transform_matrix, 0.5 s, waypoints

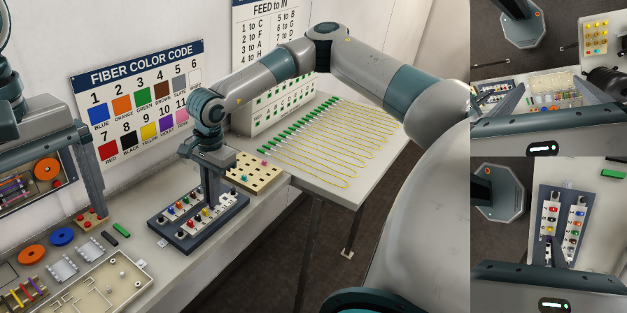R 554 -118 64, 0 0 -100, 100 2 0, 11. L 454 260 316, 0 0 -100, 0 100 0, 128. Base. Camera 98 319 627, 54 -63 -56, -76 -65 0
right matrix: -0.019 1.000 -0.002 0.554 1.000 0.019 0.001 -0.118 0.001 -0.002 -1.000 0.064; gripper: 0.011
left matrix: -1.000 -0.001 -0.002 0.454 -0.001 1.000 -0.002 0.260 0.002 -0.002 -1.000 0.316; gripper: 0.128
base: 0.000 0.000 0.000

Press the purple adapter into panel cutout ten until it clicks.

right matrix: -0.020 1.000 -0.002 0.554 1.000 0.020 0.003 -0.118 0.003 -0.002 -1.000 0.055; gripper: 0.001
left matrix: -1.000 -0.001 0.000 0.453 -0.001 1.000 -0.001 0.260 0.000 -0.001 -1.000 0.316
